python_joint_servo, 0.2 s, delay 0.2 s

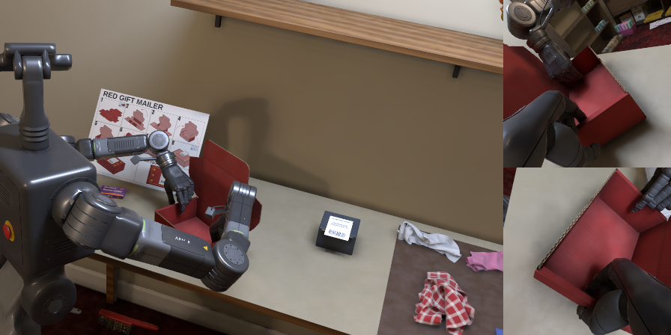R joints 60 27 -64 78 72 -82 -44, 493 -128 29, -2 -35 -94, 4 94 -35, 0, tips 15 36 123, 17 55 122, 7 45 63, -10 44 58, -22 42 51. L joints 50 32 -47 76 95 -74 -67, 499 115 53, 2 -19 -98, 2 98 -19, 13, tips 15 -27 124, 15 -67 125, 6 -42 73, -10 -40 66, -21 -39 59. Torso joints 320. Base. Camera -494 -1154 1114, 63 61 -48, 74 -67 12
right.servo_j([1.051, 0.469, -1.109, 1.367, 1.263, -1.440, -0.768])
right.gripper.move(0.000)
right.move_thumb(0.015, 0.036, 0.123)
right.move_index(0.017, 0.055, 0.122)
right.move_middle(0.007, 0.045, 0.063)
right.move_ring(-0.010, 0.044, 0.058)
right.move_little(-0.022, 0.042, 0.051)
left.servo_j([0.869, 0.553, -0.815, 1.318, 1.655, -1.294, -1.175])
left.gripper.move(0.013)
left.move_thumb(0.015, -0.027, 0.124)
left.move_index(0.015, -0.067, 0.125)
left.move_middle(0.006, -0.042, 0.073)
left.move_ring(-0.010, -0.040, 0.066)
left.move_little(-0.021, -0.039, 0.059)
torso.move(0.320)
base.move(0.000, 0.000, 0.000)

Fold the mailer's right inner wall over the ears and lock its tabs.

right.servo_j([1.038, 0.477, -1.095, 1.369, 1.277, -1.418, -0.784])
right.move_thumb(0.016, 0.046, 0.118)
right.move_index(0.019, 0.046, 0.118)
left.servo_j([0.861, 0.544, -0.828, 1.290, 1.646, -1.295, -1.186])
left.gripper.move(0.012)
left.move_index(0.015, -0.067, 0.126)
left.move_middle(0.006, -0.044, 0.080)
left.move_ring(-0.010, -0.040, 0.065)
